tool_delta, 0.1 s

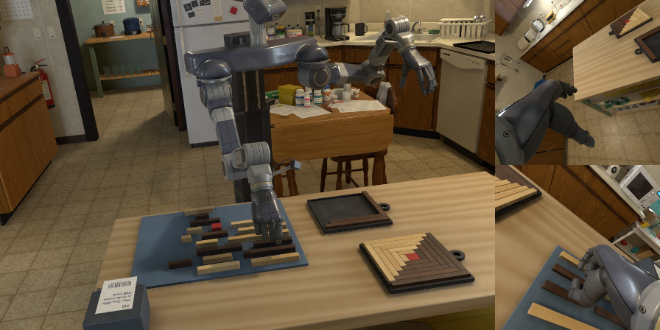R 26 651 1042, 5 100 1, 12 1 -99, 10, tips 17 29 106, 18 65 108, 7 44 74, -10 41 66, -21 39 59. L 567 412 1611, 0 100 0, -42 0 91, 96, tips 15 12 123, 21 -106 124, 4 -106 125, -13 -107 122, -28 -104 102. Base. Camera 696, -3 38 92, 100 8 0

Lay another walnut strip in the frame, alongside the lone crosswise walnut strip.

R482506504500499500501t500500500i500501500m500500500r500500500l500500499 L500500500 B500500500
